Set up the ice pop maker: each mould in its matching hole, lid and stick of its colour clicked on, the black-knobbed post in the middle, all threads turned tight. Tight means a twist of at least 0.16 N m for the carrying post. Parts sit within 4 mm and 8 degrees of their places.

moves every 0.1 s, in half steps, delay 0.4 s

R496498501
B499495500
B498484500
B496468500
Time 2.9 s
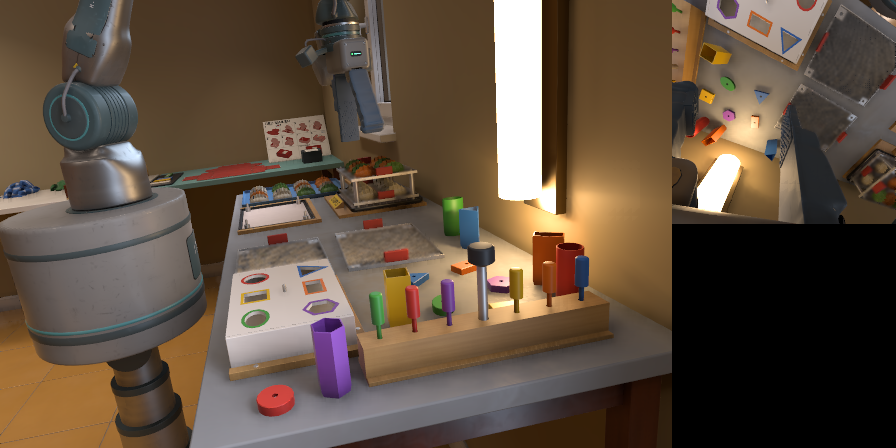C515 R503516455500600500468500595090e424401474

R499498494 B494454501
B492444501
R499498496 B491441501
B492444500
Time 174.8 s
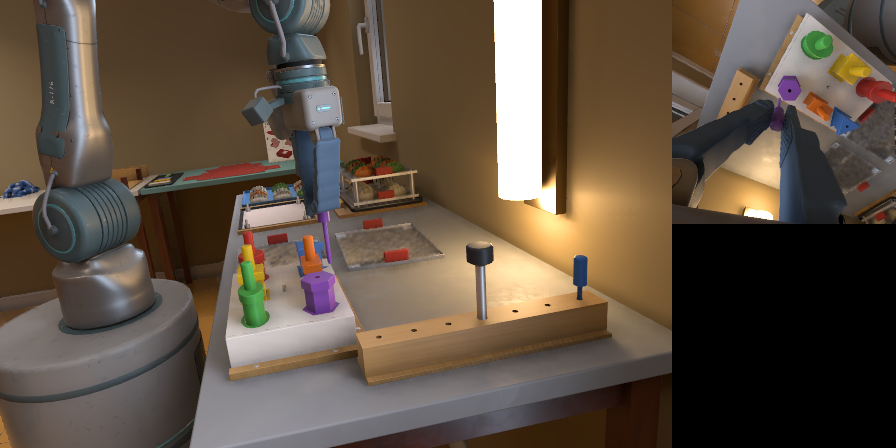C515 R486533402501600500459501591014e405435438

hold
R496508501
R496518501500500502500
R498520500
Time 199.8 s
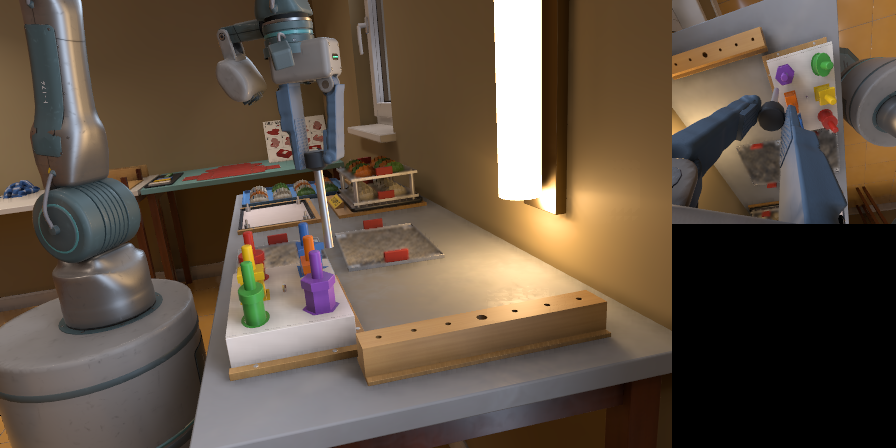C515 R483519411501600500406501534030e398434442

R456546519500492500500
R470548513500498500500
R484538504
R494520501
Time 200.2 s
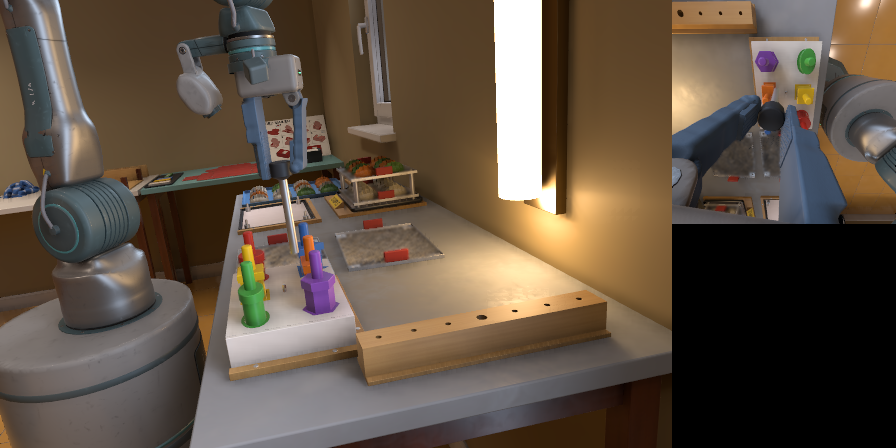C515 R470522417500600500401500511030e385433446

hold
hold
R498496500
hold
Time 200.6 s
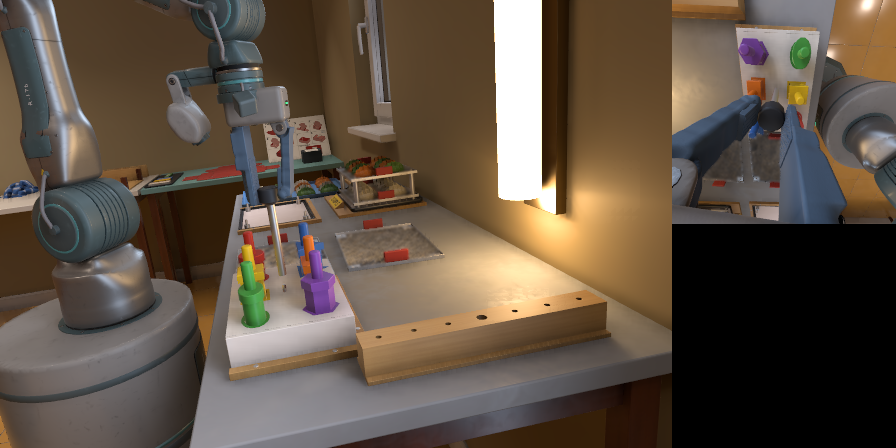C515 R466532419500600500400500509030e382433447

hold
hold
R498498498
hold
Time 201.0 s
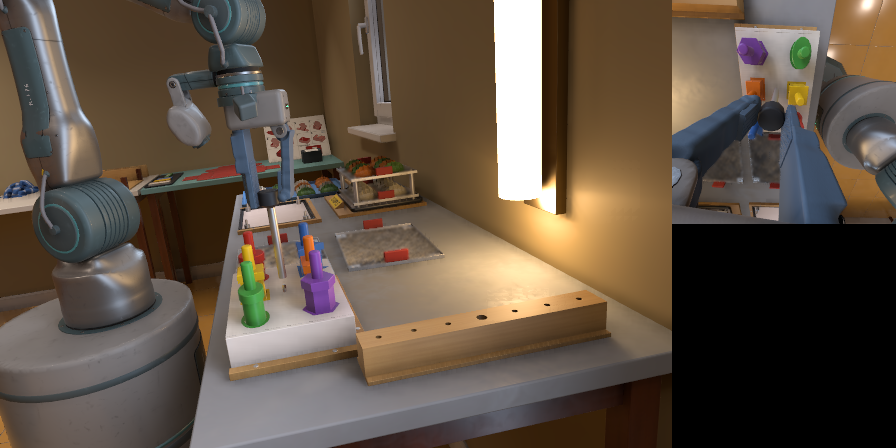C515 R466532419500600500400500509030e382433447

hold
hold
hold
R499502504
R499506506502502502500
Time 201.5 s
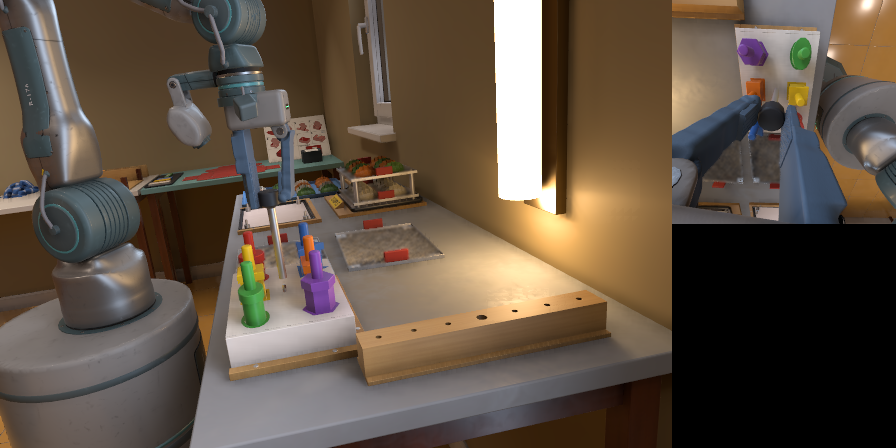C515 R466532418500600500400500509030e383433447

R497508509
R497506507502502502500
R497508505
R498508502
R498510500
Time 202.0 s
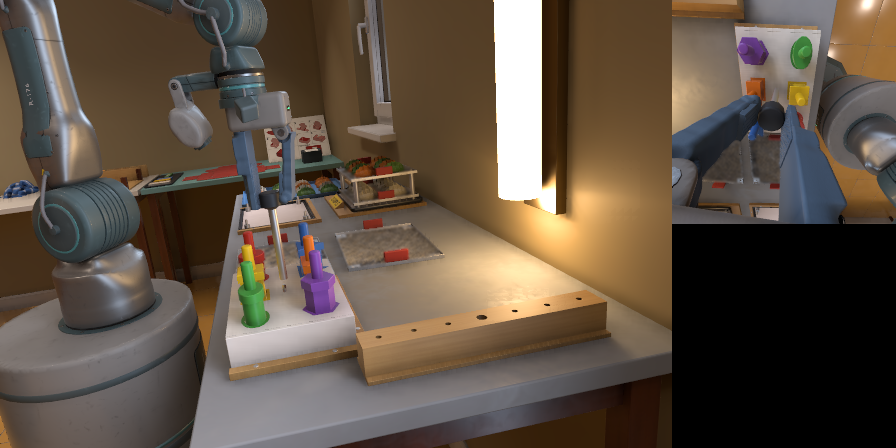C515 R466533419499600500400499509030e383433447

R498510500
R498510500
R498508500
R498504500
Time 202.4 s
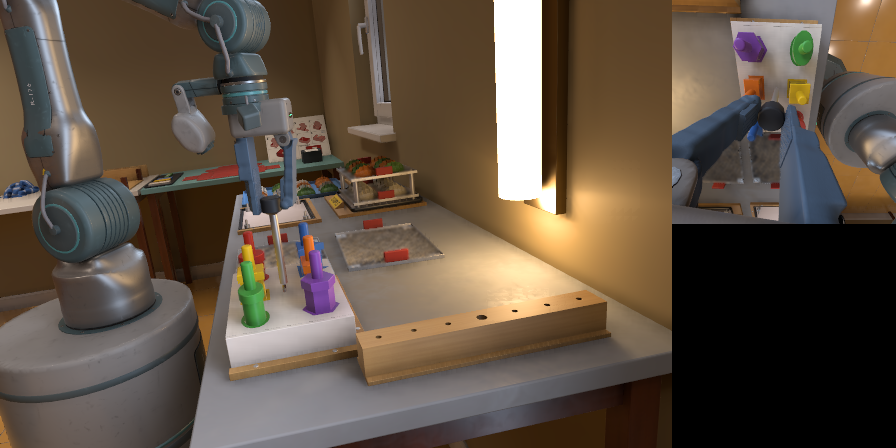C515 R466535420499600502401498510030e385433447

hold
hold
R498500502500526500500
R499500506500554500500
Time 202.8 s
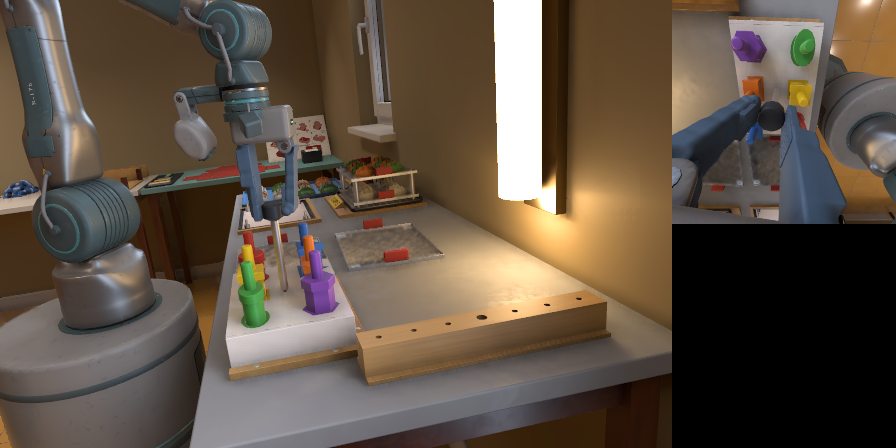C515 R466537420498600502401498510030e386433446

R502500510500582500500
R504500512500598500500
R506500511500608500500
R507500509500610500500
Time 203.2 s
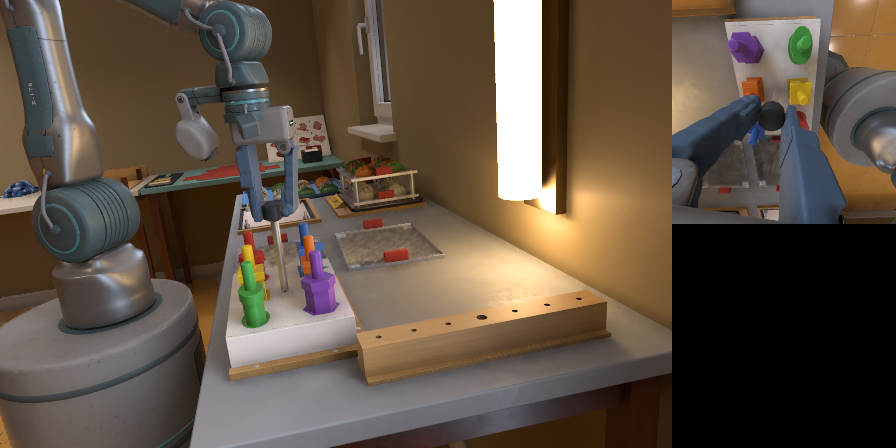C515 R466537420499600502402498521030e386433446

R509500507500610500500
R511500504500610498500
R512500502500610498500
R512500498500610498500
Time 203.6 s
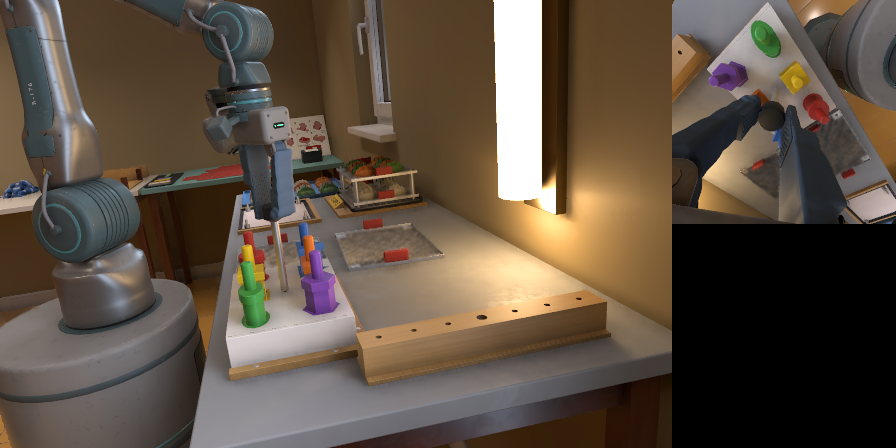C515 R467537422500600502438499578030e385433446

R512500496500610498500
R509500495500610498500
R509500491500610500500
R506500489500610500500
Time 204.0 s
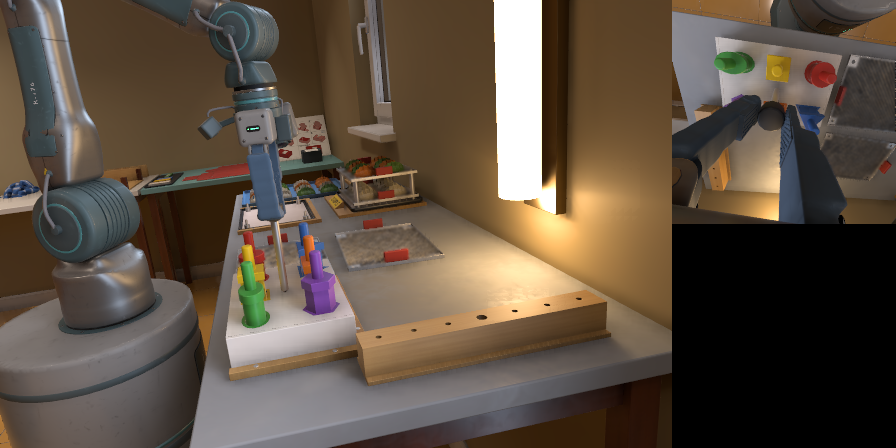C515 R470537423501600501510499600030e387433446

R504500487498610500500
R502500488498610500500
R500500486498610500500
R496500486498610500500
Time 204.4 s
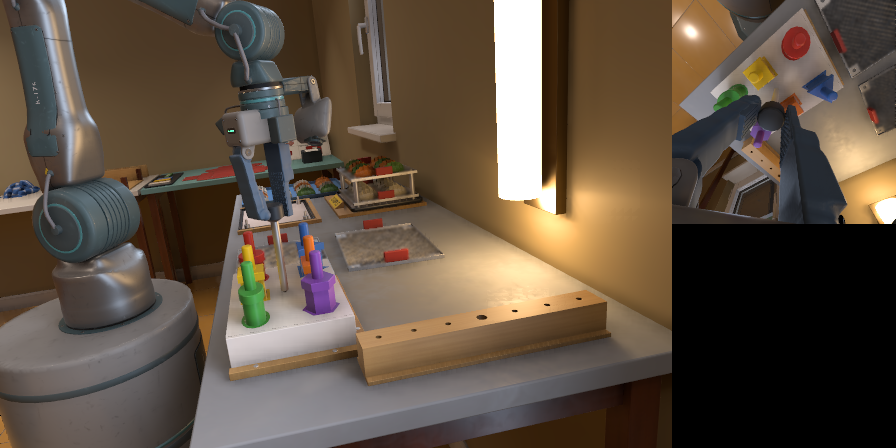C515 R473537422502600500576498565030e389433445

R494500487498610500500
R492500487498610500500
R488500488500610500500
R486500490500610500500
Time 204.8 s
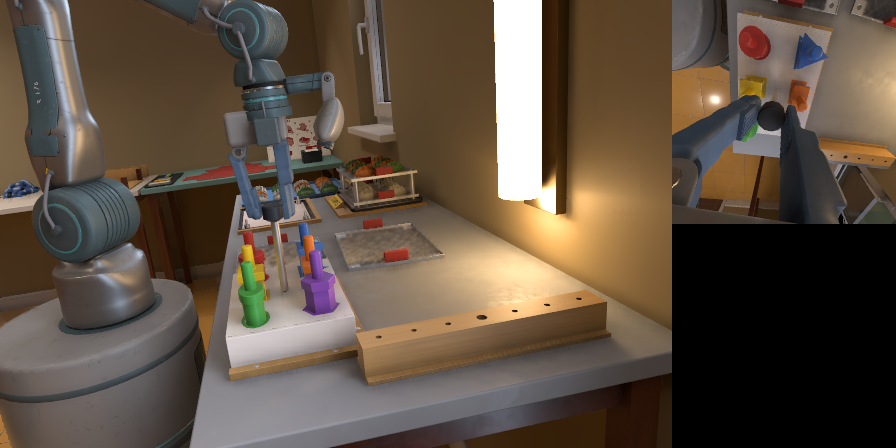C515 R474537419502600499600498494030e390433445

R485500492498610502500
R485500494498608502500
R485500496500594502500
R488500500500574500500
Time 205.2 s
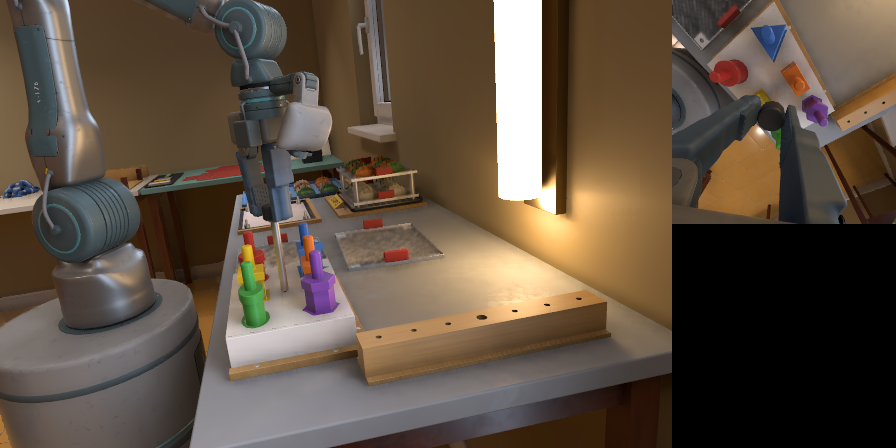C515 R472537417501600498567498426030e391433445

R492500499500542500500
hold
hold
hold
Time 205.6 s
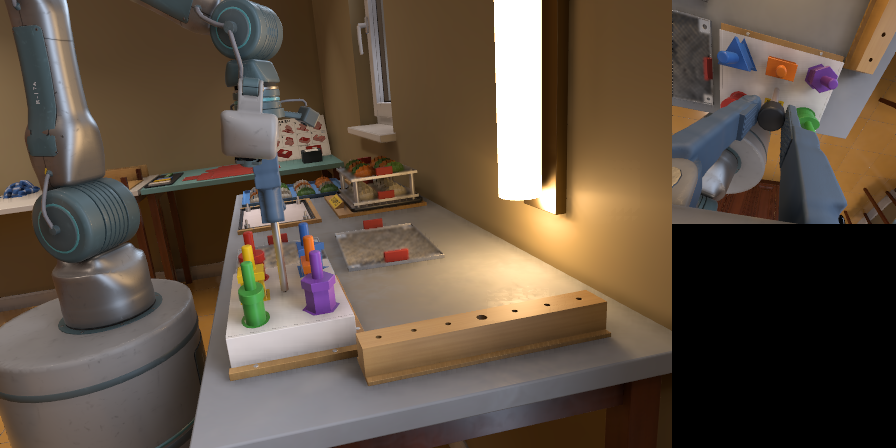C515 R470537416499600498504498400030e390433445

hold
R498498500500500500513
hold
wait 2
R496498501
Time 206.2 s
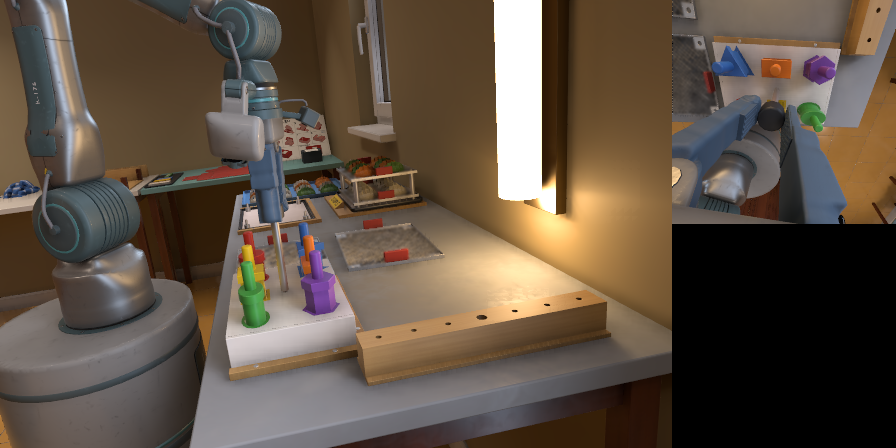C515 R469537416499600498492498400030e390433445

R496498499
R497498496500496500500
R503498495500472500500
R508498499500442500500
R511498504500412500500
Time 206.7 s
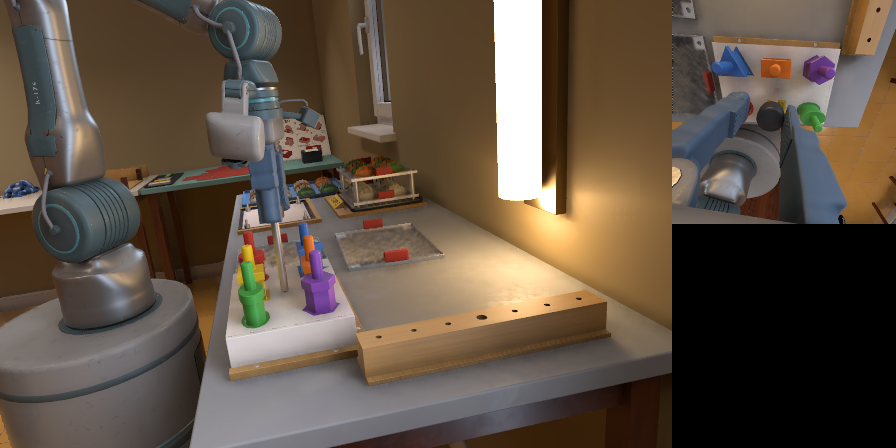C515 R469538415498600498492498400043e390433445

R513498508500392500500
R514498510500380500500
R512498512500378500500
R509496517500378498500
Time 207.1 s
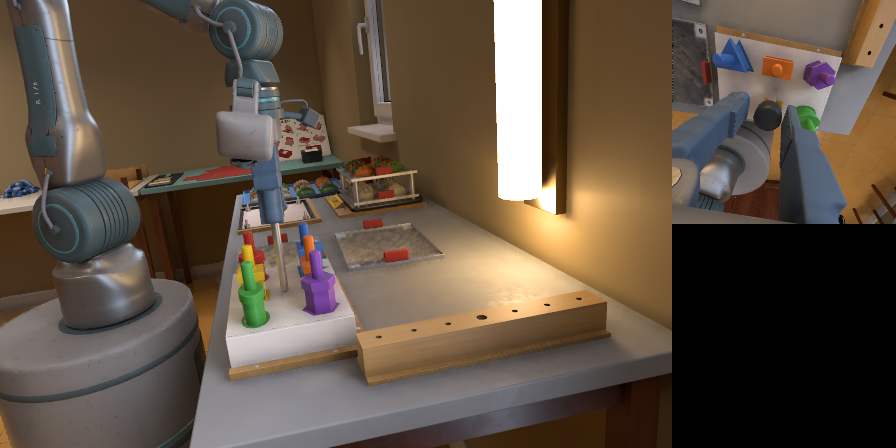C515 R470538415499600498511498401043e391433444

R505496519502380498500
R499498520502380500500
R497498519500378500500
R493498519500378500500
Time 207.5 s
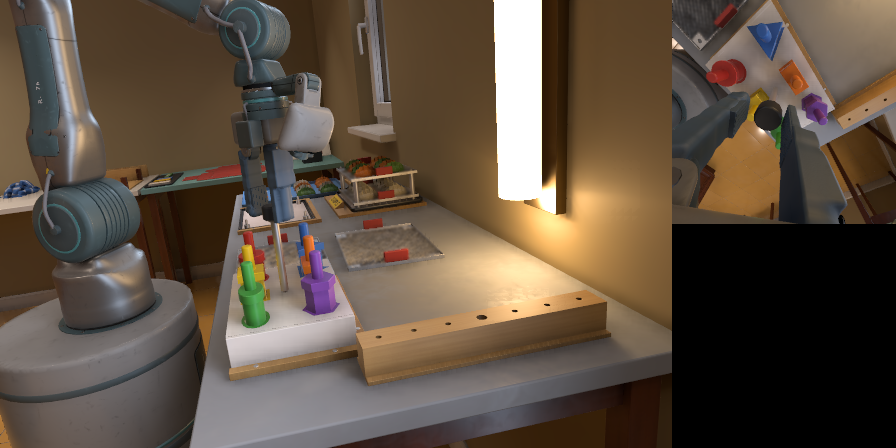C515 R473538417500600497579499439043e392433444

R489498518500378500500
R484498515502380500500
R482498513502380500500
R481498509502378500500
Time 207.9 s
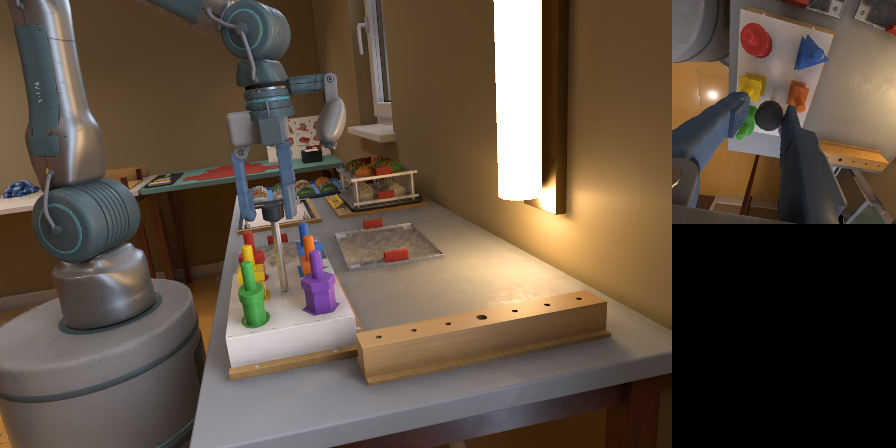C515 R474538420502600498598499520043e391433445

R479498505500378500500
R478498499500378500500
R479496497500378500500
R481498493500378500500
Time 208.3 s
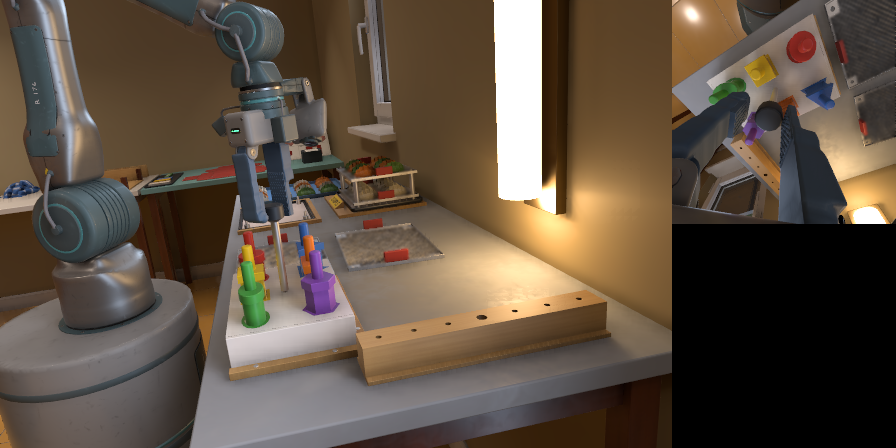C515 R472538423502600500549499587043e388433446

R482498491500380500500
R486498486500380500500
R489498483500378500500
R493498481500378500500
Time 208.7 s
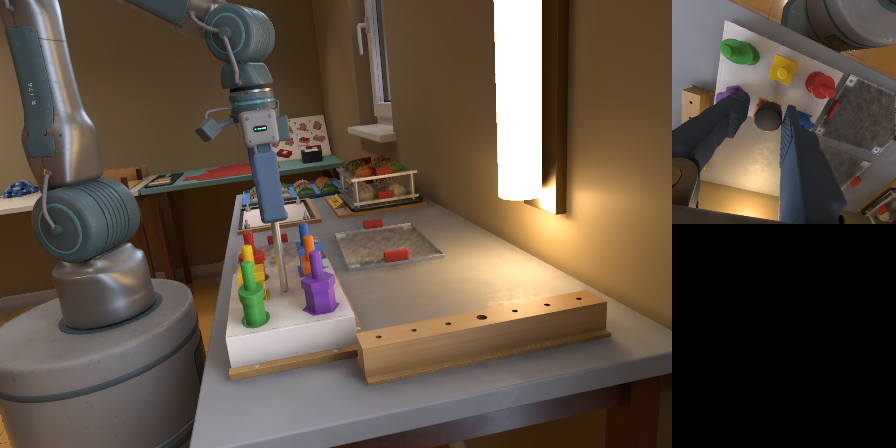C515 R468538424501600502466499594043e385433446

R495498481498382500500
R500498486498398500500
R505498491500420500500
R505498495500454500500
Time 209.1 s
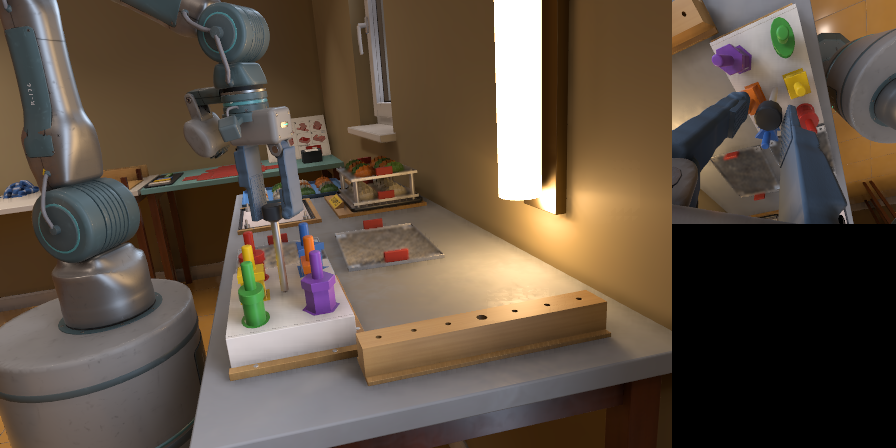C515 R465538421499600502407499536043e385433446

R502498498500482500460
R498498500500498500460
R498498502500502500460
R498498502500502498465
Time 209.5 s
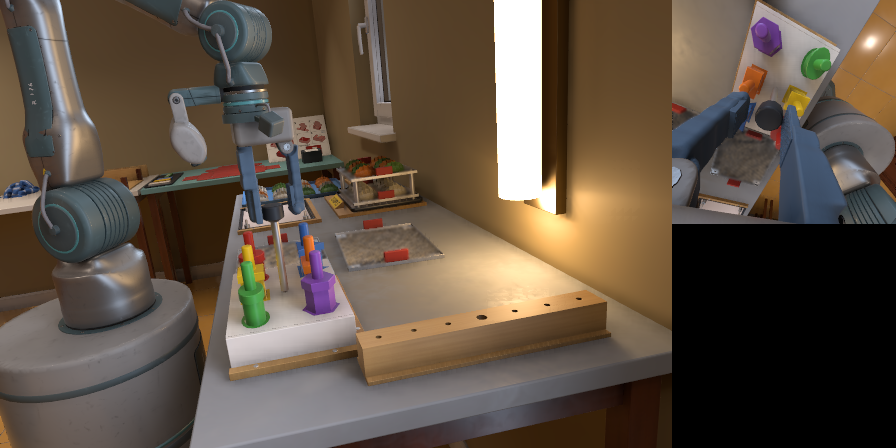C515 R466538418498600501406498465043e387433446

R498498500500500498500
hold
R496498503500504500500
R497498505500526500500
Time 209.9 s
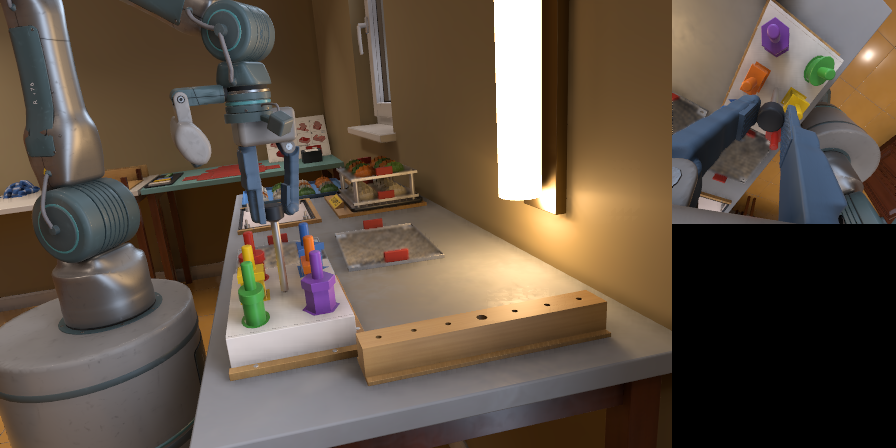C515 R466538418497600501409498458030e387433446

R495498509500554500500
R496498511500582500500
R496498515500600500500
R500498514500610500500
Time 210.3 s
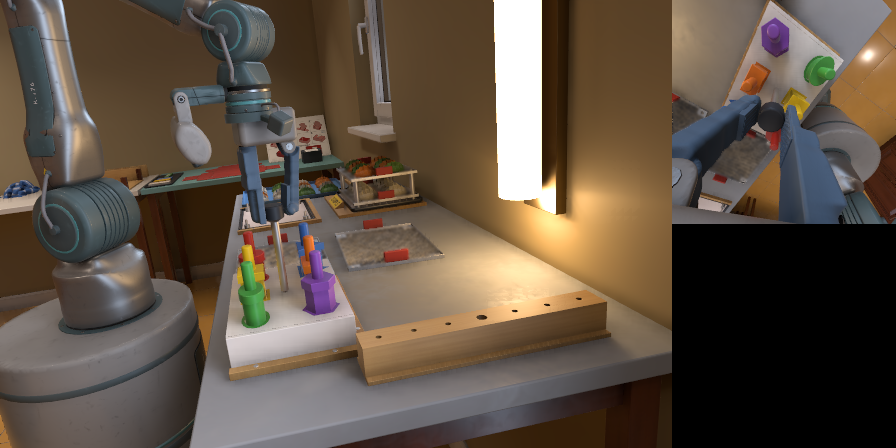C515 R466538418497600501409498458030e387433446

R502498514500612500500
R506498513500612500500
R508498511500612498500
R509498509500612498500
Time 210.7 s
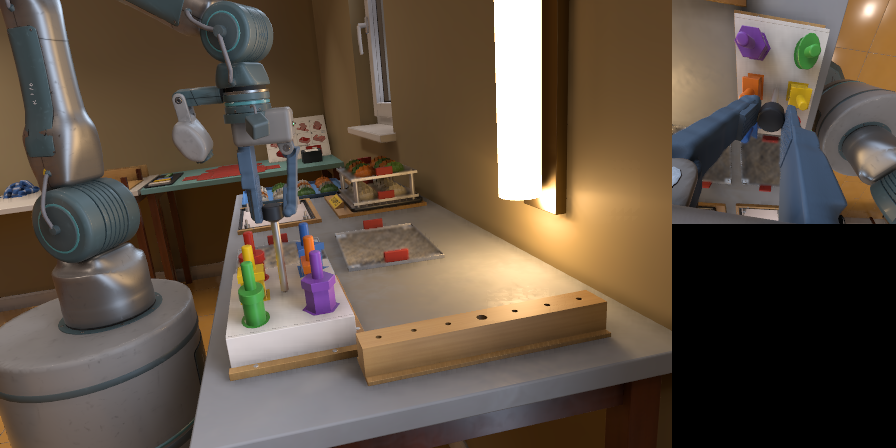C515 R466538420498600501400498509030e386433446

R511498506500612498500
R513498504500612498500
R512498500500612498500
R512498498500612498500
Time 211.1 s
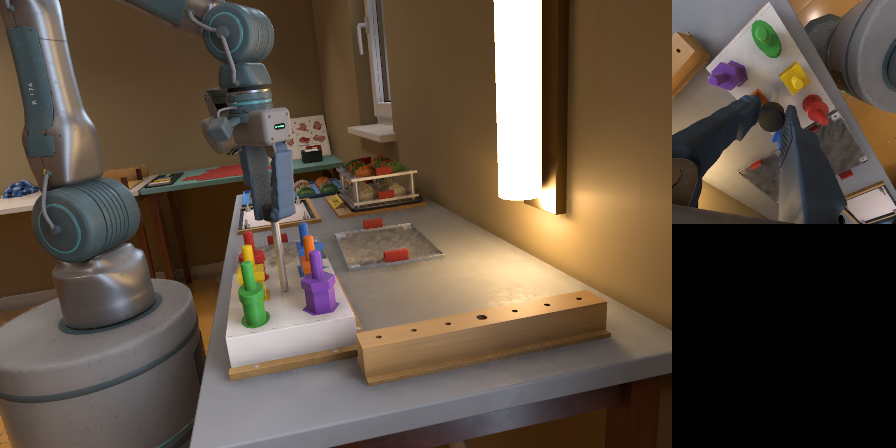C515 R467538422499600502437498577030e386433446

R511498494498612498500
R511498492498612500500
R508498489498612500500
R506498487498612500500
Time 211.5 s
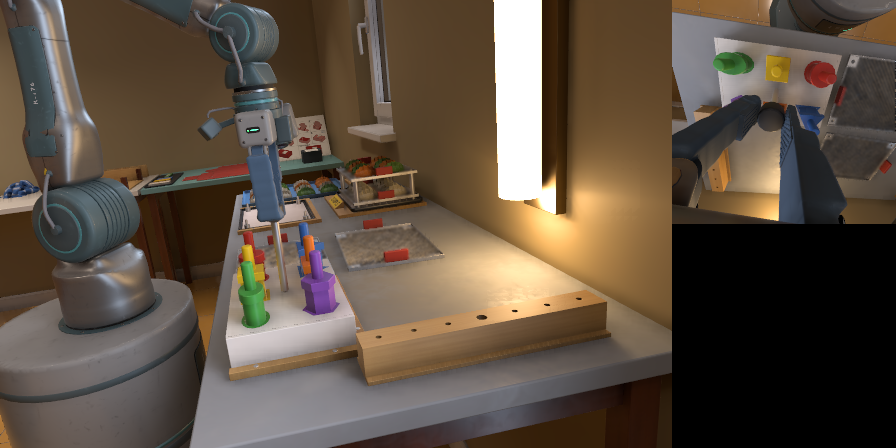C515 R470538423501600502510498599030e387433446

R504498485498612500500
R500498486498612500500
R498498484498612500500
R494498485498612500500
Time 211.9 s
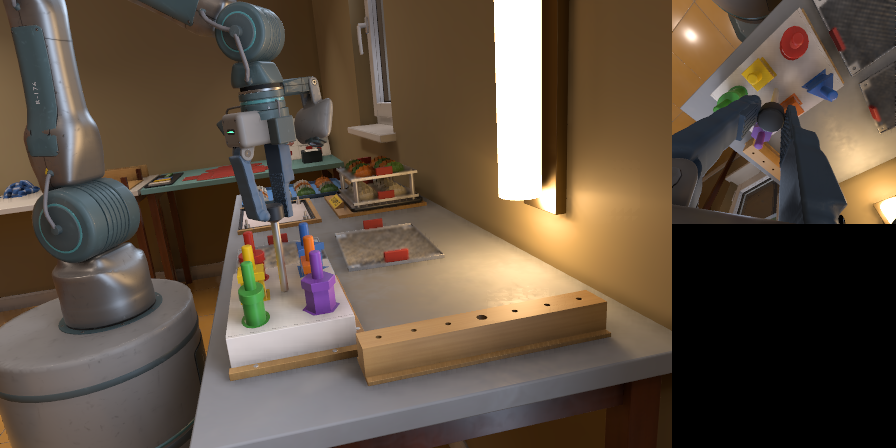C515 R473538422502600500578498562030e389433445

R492498485498612502500
R488498488498612502500
R486498490498612502500
R485498492500612502500
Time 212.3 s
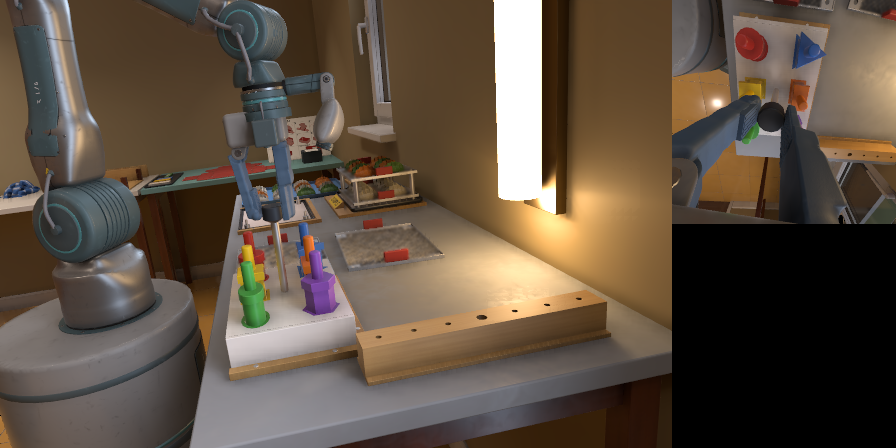C515 R474538419502600499599498488030e390433445

R485498494500610502500
R486498498500594502500
R488498500500574502500
R490498502500542502500
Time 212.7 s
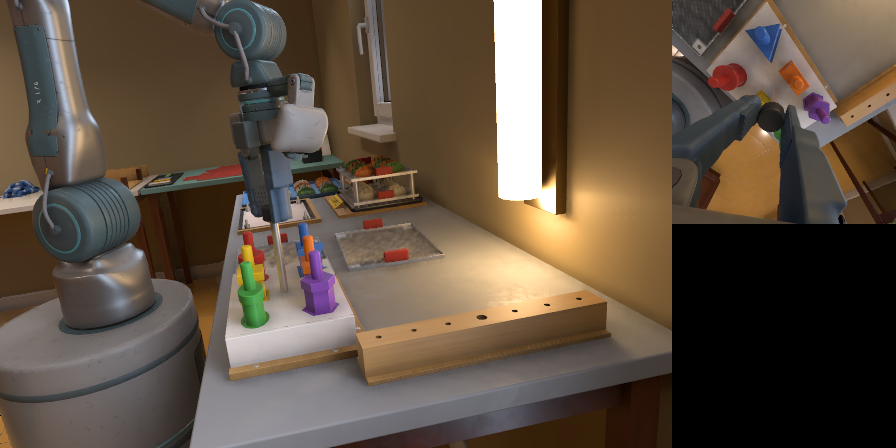C515 R472538416500600497561498421030e391433445

R494498501500516500500
hold
hold
R496498503500500500513
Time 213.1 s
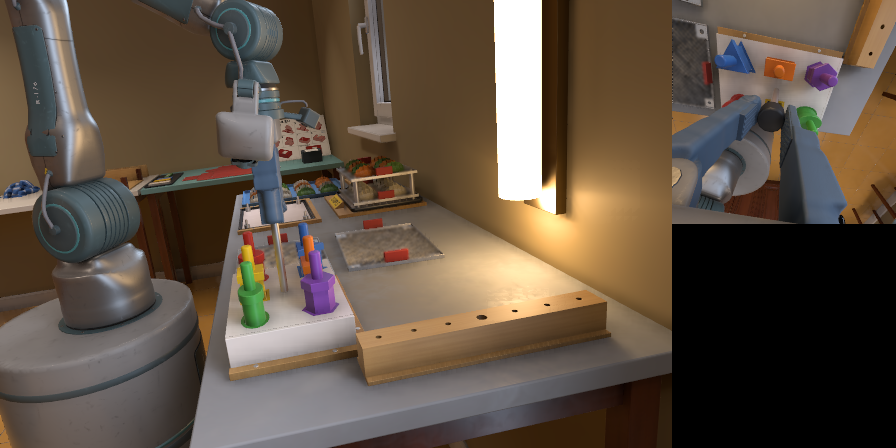C515 R470538415499600498499498400030e390433445

hold
hold
R498496502
hold
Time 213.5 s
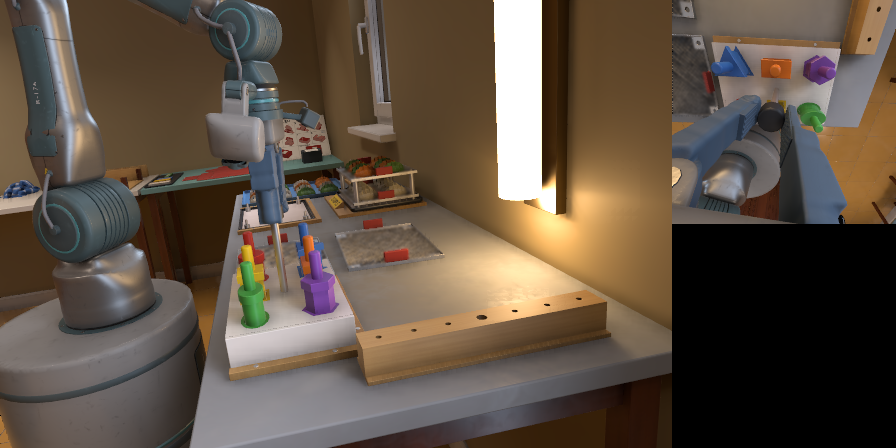C515 R469538416498600498492498400030e390433445

R498498498
R499498496500494500500
R503498495500472500500
R508496499500442500500
R511498504500412500500
R513498508500390500500
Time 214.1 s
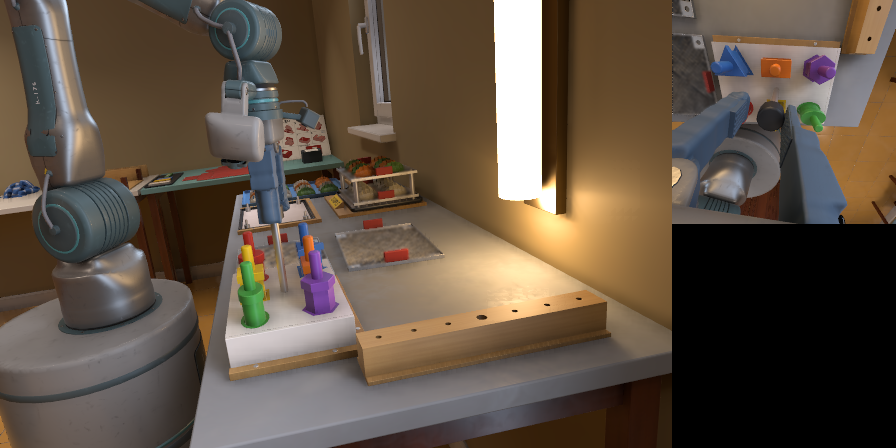C515 R469538415498600498492498400043e390433445

R514498510502380500500
R512498512502378500500
R509498517502380498500
R505498519500380498500
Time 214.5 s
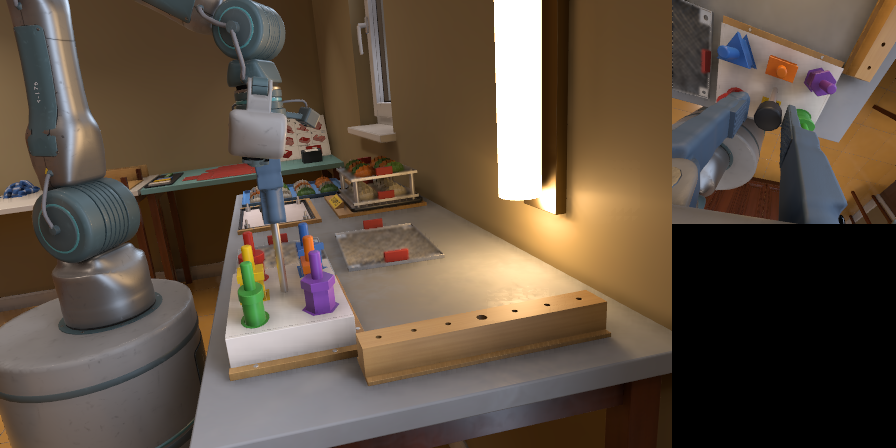C515 R471538415498600497528498404043e391433444

R499496520500378498500
R495498519500378500500
R493498519500378500500
R489498518502378500500
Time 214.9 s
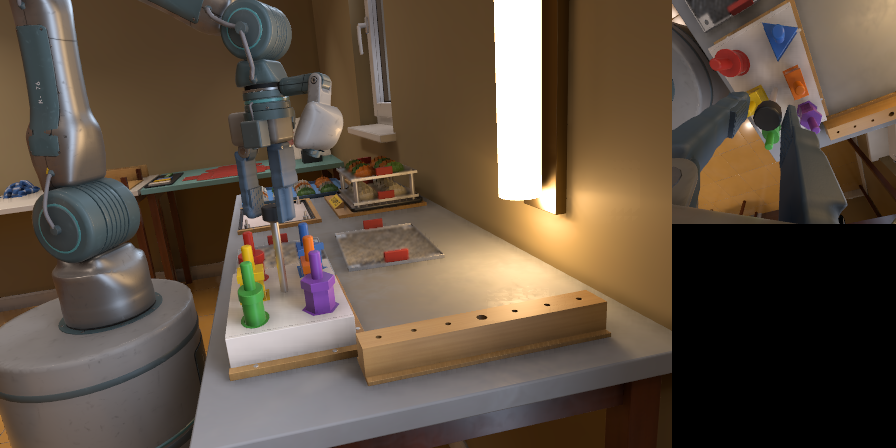C515 R474538417500600498591499458043e392433444

R484496515502380500500
R481498511500380500500
R481498509500378500500
R481498505500378500500
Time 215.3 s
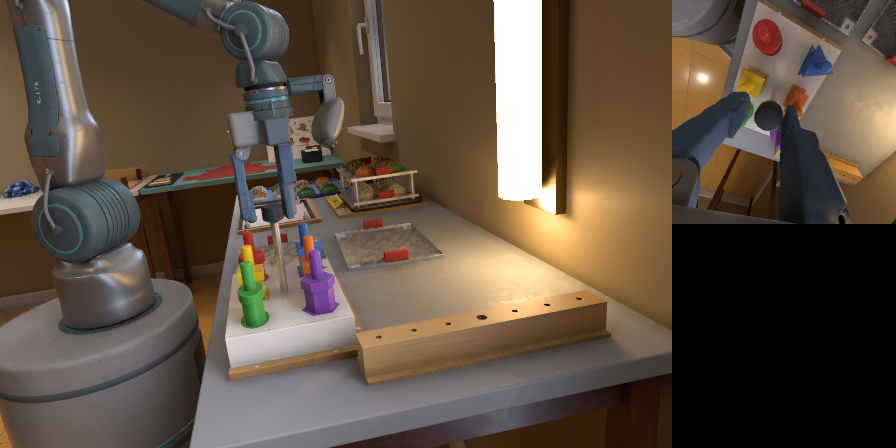C515 R474538421502600498591499541043e390433445

R478498499500380500500
R479498497500380500500
R481498493500378502500
R482498491500378502500
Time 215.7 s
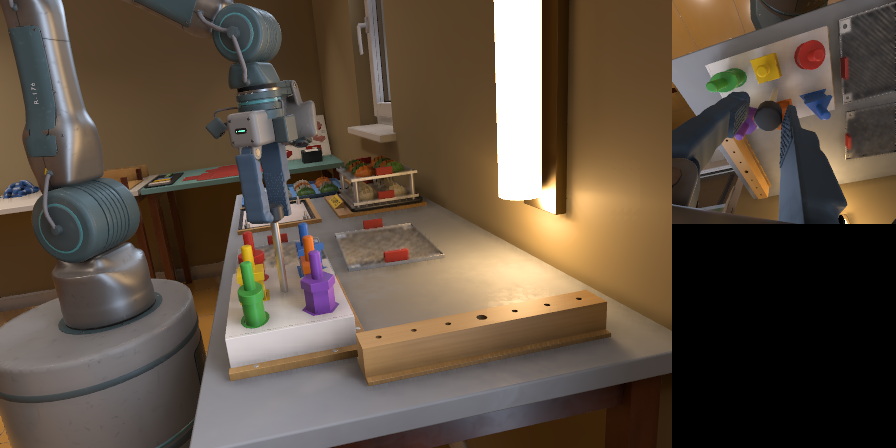C515 R471538424502600500529499596043e387433446

R486498486500378500500
R487498484500378500500
R491498481500378500500
R497498482500382500500
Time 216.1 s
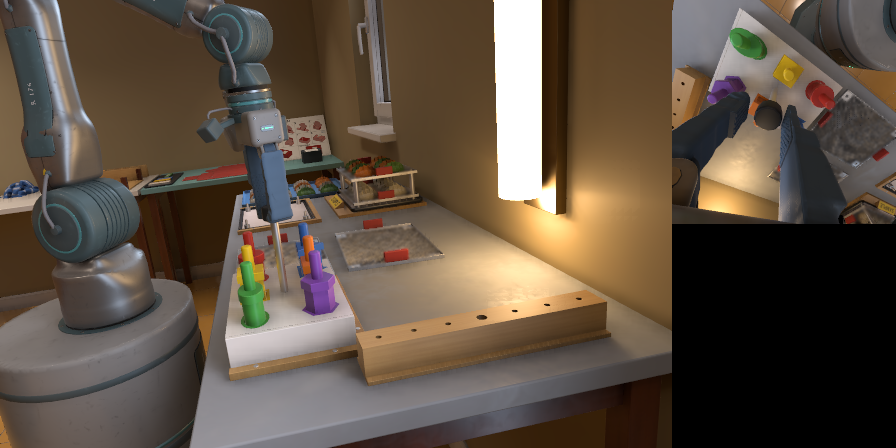C515 R467538423501600502446499584043e385433446

R501498484500398500500
R504498489500420500500
R503498495498454500500
R500496500498482500460
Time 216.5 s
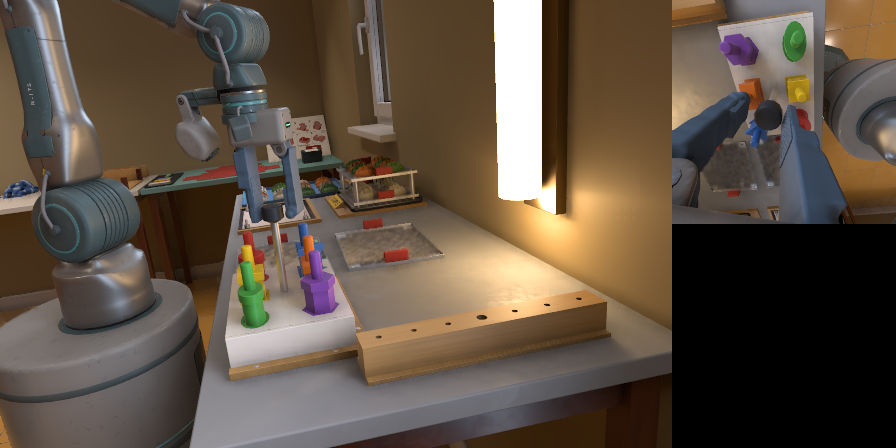C515 R465538420499600502401498514043e385433446

R498496502500498498460
R500498502500502498460
R498498502500502500460
R498498502500500500500
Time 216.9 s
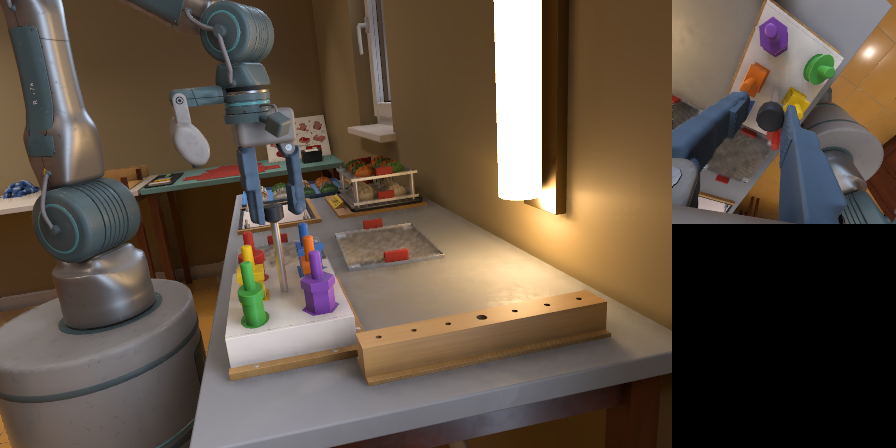C515 R466538418497600501409498458043e387433446

R498498500
R498498500500504500500
R497498505500526500500
R495498509500554498500
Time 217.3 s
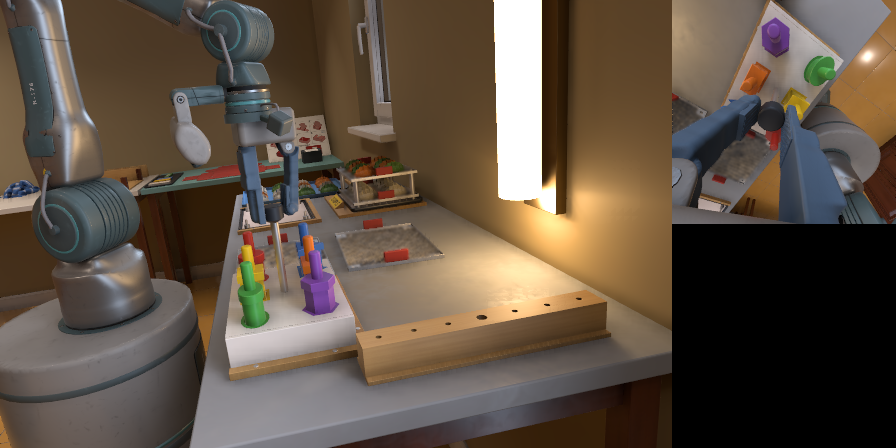C515 R466538418497600500410498457030e387433446

R496498511500582498500
R498498514500600500500
R500498514500610500500
R502498514502612498500
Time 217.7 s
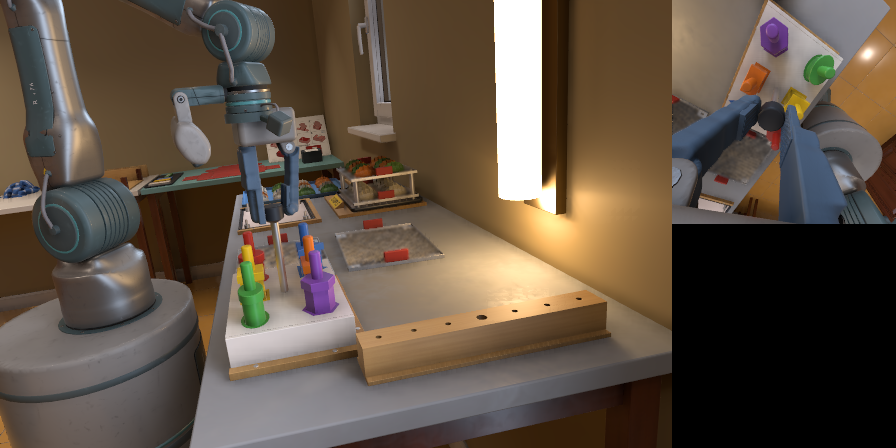C515 R466538418497600500407498463030e387433446

R506498513500612498500
R508498511500612498500
R509498509500612498500
R511498506500612498500
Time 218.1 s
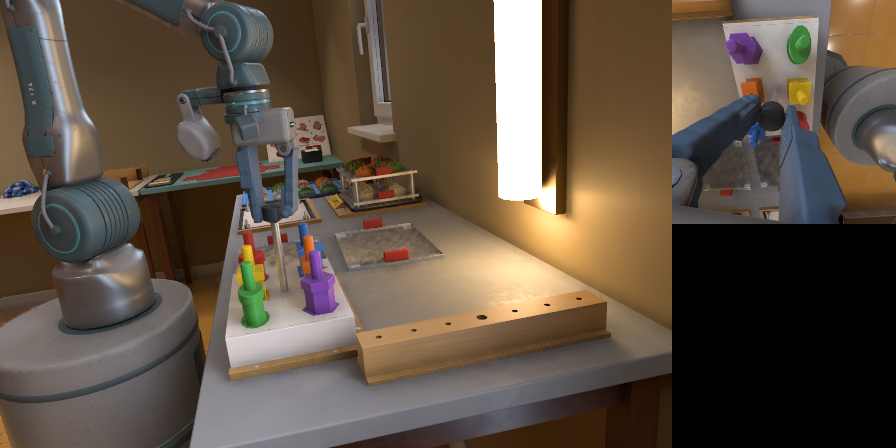C515 R466538420498600501404498528030e386433446

R513498504500612498500
R512498500500612498500
R512498498500612498500
R512498496498612498500
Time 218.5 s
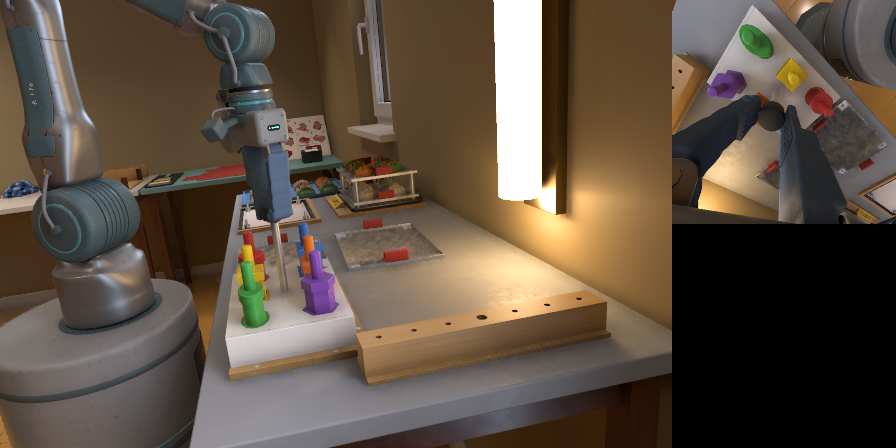C515 R468538423500600502453498588030e386433446

R511498492498612500500
R509498491498612500500
R506498489498612500500
R504498487498612500500
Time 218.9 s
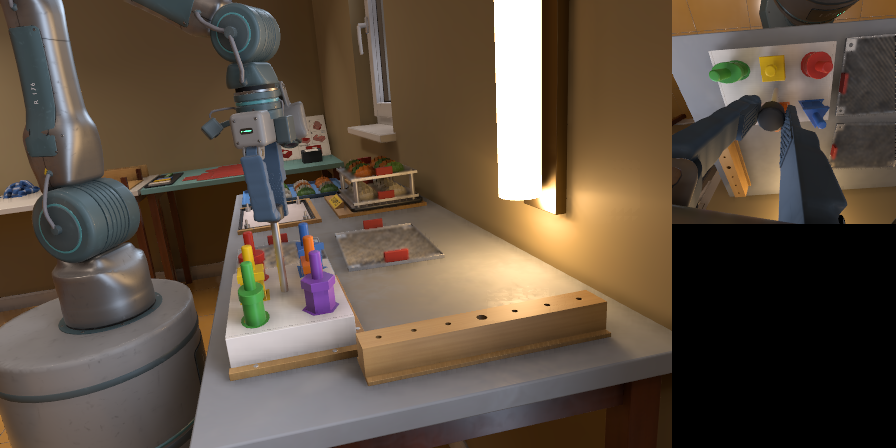C515 R471538423501600501529498596030e388433446

R500498486498612500500
R498498486498612500500
R494498487498612500500
R492498487498612502500
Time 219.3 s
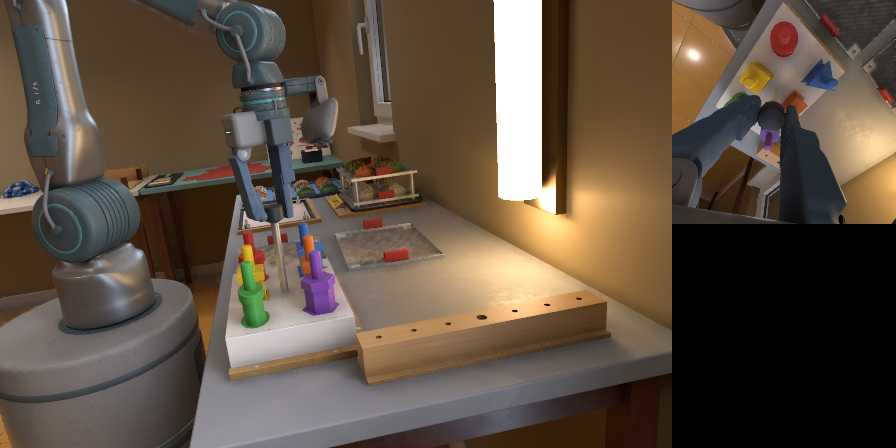C515 R473538421502600500589498546030e390433445

R490498487500612502500
R486498490500612502500
R485498492500612500500
R485498494500610502500
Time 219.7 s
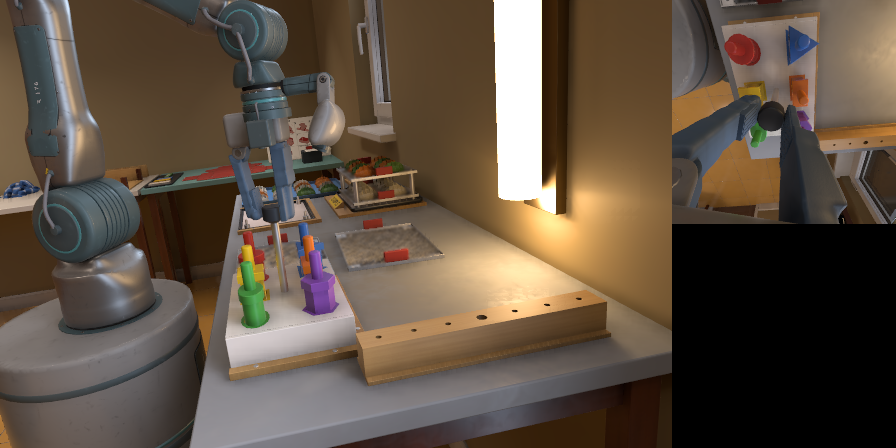C515 R473538418502600498595498469030e391433445

R486498498500594502500
R488498500500574502500
R492498501500542500500
R496498501500516500500
